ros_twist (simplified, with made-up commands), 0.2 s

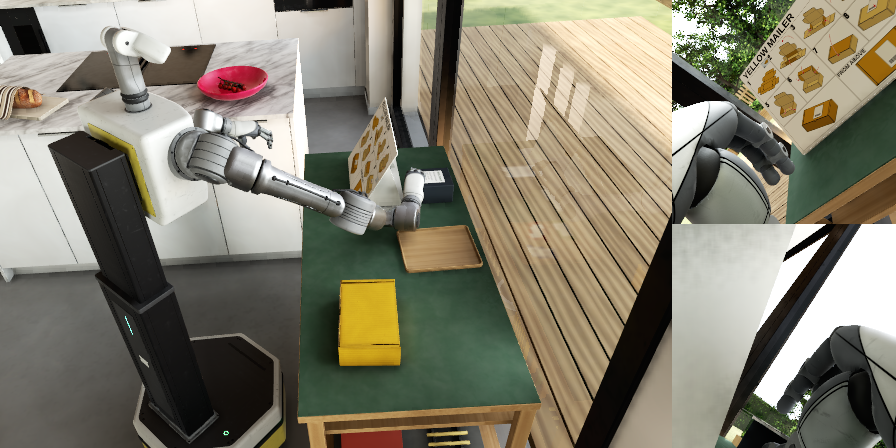R 804 -358 900, 80 35 -48, 44 20 88, 16, tips 15 28 134, 16 73 135, 7 48 80, -11 43 71. L 543 144 988, 42 -1 -91, -73 59 -34, 51, tips 13 -17 134, 25 -85 135, 7 -84 135, -11 -43 71. Base. Camera -561 -1220 1967, 58 53 -61, 65 -76 -5

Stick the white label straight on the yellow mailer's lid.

right_twist: {linear: {x: 0.033, y: 0.015, z: -0.001}, angular: {x: 0.00, y: 0.00, z: 0.00}}
right_gripper: {position: 0.016}
right_thumb: {thumb_x: 0.000, thumb_y: 0.000, thumb_z: 0.000}
right_index: {index_x: 0.000, index_y: 0.000, index_z: 0.000}
right_middle: {middle_x: 0.000, middle_y: 0.000, middle_z: 0.000}
right_ring: {ring_x: 0.000, ring_y: 0.000, ring_z: 0.000}
left_twist: {linear: {x: -0.002, y: -0.001, z: 0.000}, angular: {x: 0.00, y: 0.00, z: 0.00}}
left_gripper: {position: 0.051}
left_thumb: {thumb_x: 0.000, thumb_y: 0.000, thumb_z: 0.000}
left_index: {index_x: 0.000, index_y: 0.000, index_z: 0.000}
left_middle: {middle_x: 0.000, middle_y: 0.000, middle_z: 0.000}
left_ring: {ring_x: 0.000, ring_y: 0.000, ring_z: 0.000}
cmd_vel: {linear: {x: 0.000, y: 0.000}, angular: {z: 0.00}}
